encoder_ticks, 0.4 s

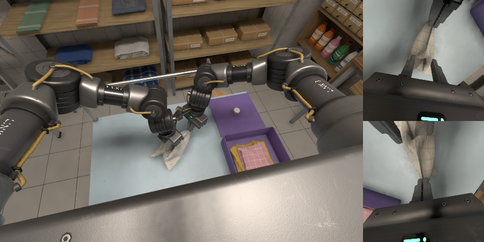R joints 69 23 -101 89 -64 -10 32, 459 -129 105, -10 16 -98, 85 53 0, 2. L joints 76 -2 -114 96 -58 -24 126, 412 -44 131, 11 -18 -98, -85 -53 0, 40. Torso joints 937. Base. Head -12 60. Camera 116 -14 796, 49 -10 -87, -21 -98 0
2834,2305,893,3066,1322,1936,2411,2,2915,2025,755,3138,1386,1780,3484,40,937,0,0,2048,1912,2730

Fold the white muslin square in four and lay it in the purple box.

2827,2322,894,3068,1330,1932,2410,1,2938,2096,738,3223,1415,1762,3447,40,936,0,0,2048,1910,2730
